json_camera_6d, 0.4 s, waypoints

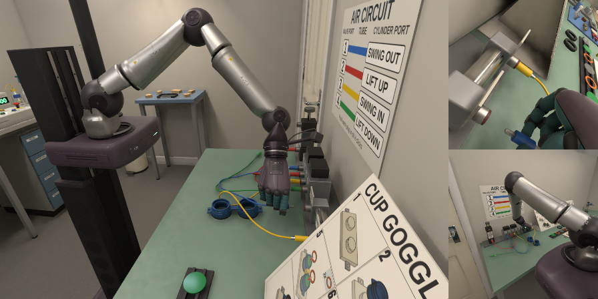R 149 158 615, 10 90 42, -22 44 -87, 0, tips 17 36 105, 19 57 107, 6 45 62, -10 43 56, -22 42 51. Base. Camera 454, -7 -90 -43
{"arm": {"position": [0.149, 0.158, 0.615], "rotation": [0.971, 0.003, -0.239, -0.216, 0.435, -0.874], "gripper": 0.000, "thumb": [0.017, 0.036, 0.105], "index": [0.019, 0.057, 0.107], "middle": [0.006, 0.045, 0.062], "ring": [-0.010, 0.043, 0.056], "little": [-0.022, 0.042, 0.051]}, "base": [0.000, 0.000, 0.000]}

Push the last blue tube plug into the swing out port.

{"arm": {"position": [0.163, 0.158, 0.612], "rotation": [0.970, -0.004, -0.242, -0.216, 0.435, -0.874], "gripper": 0.000, "thumb": [0.019, 0.049, 0.098], "index": [0.021, 0.043, 0.098], "middle": [0.006, 0.045, 0.062], "ring": [-0.010, 0.043, 0.056], "little": [-0.021, 0.042, 0.052]}, "base": [0.000, 0.000, 0.000]}
